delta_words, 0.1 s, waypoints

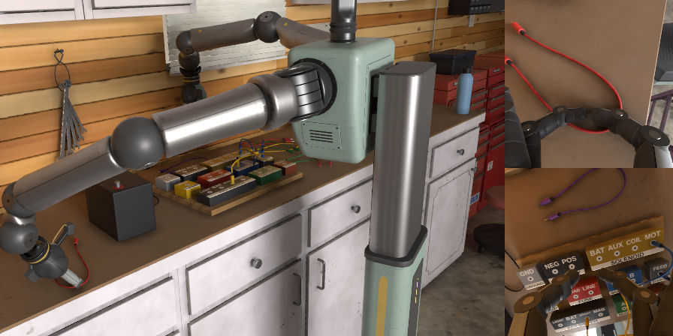R -213 456 1786, 4 100 3, 82 -5 56, 23, tips 0 -21 145, 23 102 129, 0 19 146, -23 97 134. L -454 650 1059, 14 80 58, 83 22 -51, 4, tips 0 12 129, 23 -99 132, 0 -10 130, -23 -102 129. Base. Camera 658, -1 33 94, 100 2 0

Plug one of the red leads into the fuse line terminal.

R left 1 tipaway 0 open 1t500500500i500500500m500501500r500504496 L left 1 up 15 away 2 tipaway 0 open 15t500510501i500496496m500493500r500500500 B500500500
